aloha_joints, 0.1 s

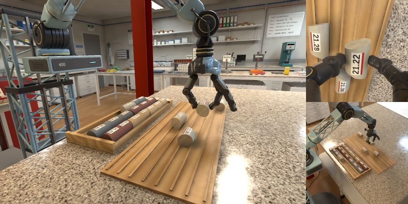R joints 12 54 21 84 -24 45 12, 841 10 114, 3 0 -100, 100 9 3, 38, tips 0 -32 175, 30 105 172, 0 30 177, -30 103 172. Torso joints 674. Base. Camera 931 -635 301, -41 87 -27, 91 42 -3
[0.217, 0.939, 0.363, 1.458, -0.416, 0.794, 0.208, 0.25, 0.000, -0.032, 0.175, 0.030, 0.105, 0.172, 0.000, 0.030, 0.177, -0.030, 0.103, 0.172, 0.674, 0.000, 0.000, 0.000]

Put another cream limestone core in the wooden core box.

[0.292, 0.874, 0.440, 1.623, -0.504, 0.742, 0.014, 0.16, 0.000, -0.005, 0.165, 0.030, 0.099, 0.175, 0.000, -0.009, 0.160, -0.030, 0.097, 0.175, 0.674, 0.000, 0.000, 0.000]
